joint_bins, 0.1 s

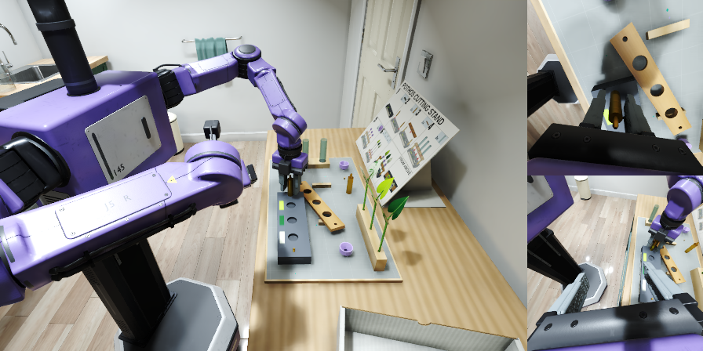R joints 110 53 76 113 125 74 -102, 395 -48 1087, -31 69 -66, 83 54 17, 94. L joints 103 54 63 112 66 85 111, 465 220 894, 0 0 -100, 99 -17 0, 33. Torso joints 761. Base. Camera 642 -479 1449, -29 77 -57, 95 31 -6

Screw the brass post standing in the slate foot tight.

128 128 128 128 128 128 128 255 128 128 128 128 128 128 128 1 128 128 128 128
